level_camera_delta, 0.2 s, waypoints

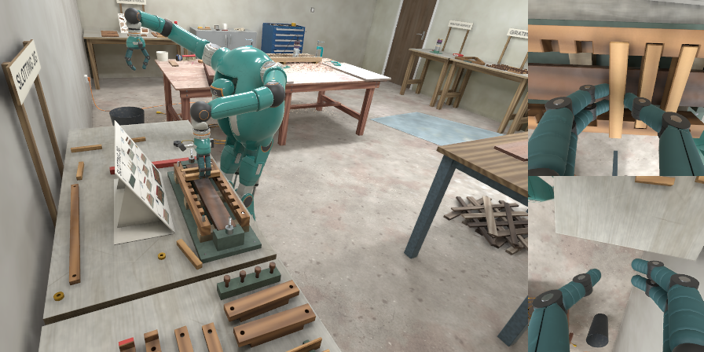R -618 398 1704, 1 100 -1, -78 0 -63, 38, tips 0 -28 145, 12 27 147, -12 27 147. L -181 609 1027, 1 100 -3, -40 3 92, 13, tips 0 17 144, 12 -14 146, -12 -14 146. Base. Camera 721, 4 51 86, 100 -8 0

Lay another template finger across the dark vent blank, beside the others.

R500500500t500500500i500500500m500500500 L499505501500498501487t500486494i500510496m500511495 B500500500
